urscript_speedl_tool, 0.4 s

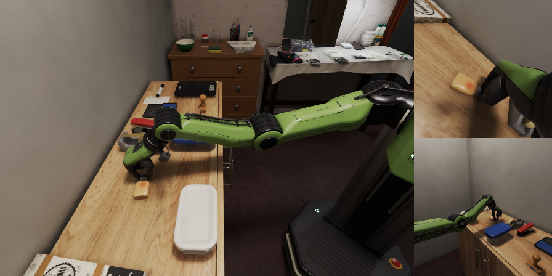R -213 506 433, 0 100 7, -100 0 -1, 4, tips 15 33 125, 16 59 126, 6 44 68, -10 41 61. Camera 1327, -2 64 77, 100 3 0

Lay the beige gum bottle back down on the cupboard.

speedl(in_tool([-0.002, 0.002, 0.011, 0.00, 0.00, 0.02]), a=5)
rq_move(255)
set_thumb([0.000, -0.004, 0.000])
set_index([0.000, 0.000, 0.000])
set_middle([0.000, 0.000, 0.000])
set_ring([0.000, 0.000, 0.000])
